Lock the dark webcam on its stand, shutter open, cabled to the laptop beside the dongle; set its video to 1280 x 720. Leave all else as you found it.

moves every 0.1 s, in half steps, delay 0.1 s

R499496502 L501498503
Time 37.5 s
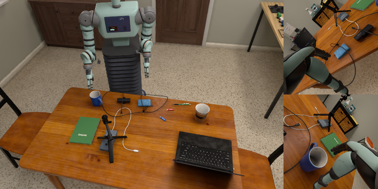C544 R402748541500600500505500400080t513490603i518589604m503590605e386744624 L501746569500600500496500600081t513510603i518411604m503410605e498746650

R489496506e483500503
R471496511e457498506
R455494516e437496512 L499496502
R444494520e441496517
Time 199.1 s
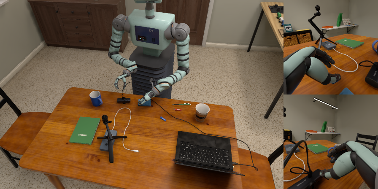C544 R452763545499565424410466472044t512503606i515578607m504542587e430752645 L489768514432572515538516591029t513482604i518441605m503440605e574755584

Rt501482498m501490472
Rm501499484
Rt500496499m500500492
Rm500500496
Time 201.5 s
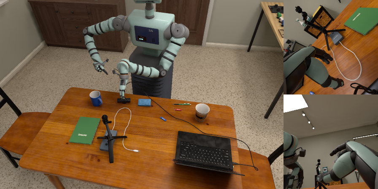C544 R420732558569507428457424451038t513504605i513573605m505537563e383704655 L453752518511599501503499600055t512494604i518427605m503427605e522732556

R473468511479476501500 L434526546500492482500e432434495
R478470509483478503500t500503500i500495500m500500499 L460548548499494488500e458456500
R483476508486484502500t500499500i500498500 L489560543e487484499
R491484505490490502500t500501500i500498500 L505560537e505502494
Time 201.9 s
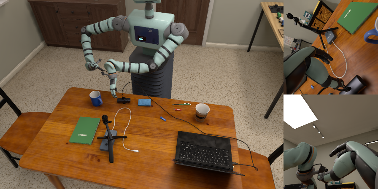C544 R416727560578501438465418455034t513506605i513570605m505537562e381702652 L445762527520598500499500600055t512494604i518427605m503427605e512722556

R499490502t500509500i500492500m500500499 L509548528e508504493
Rt500502500i500501500m500500501 L508532521e503500495
Rm500500501 L504514511
L503502504
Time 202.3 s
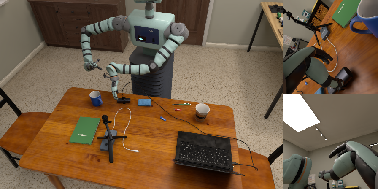C544 R415726560579500439466417455030t513510605i513569605m505537562e381701651 L446770531519598500500500600055t512494604i518427605m503427605e513723555

hold
hold
hold
hold
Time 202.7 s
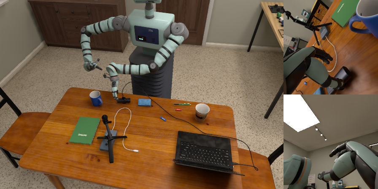C544 R415726560579500439466417455033t513508605i513571605m505537563e381702651 L446770531518598501500499600055t512494604i518427605m503427605e513723555

L506496501
R504496500
hold
hold
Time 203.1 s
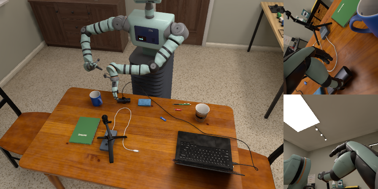C544 R415726560579500439466417455033t513508605i513571605m505537563e381702651 L447770531518598501500499600055t512494604i518427605m503427605e514723555

hold
L508514502t501497500i500501500e501498494
L514530502t501493500i500503500m500502500e506496487
L517538501t500498500i500502500e507494486
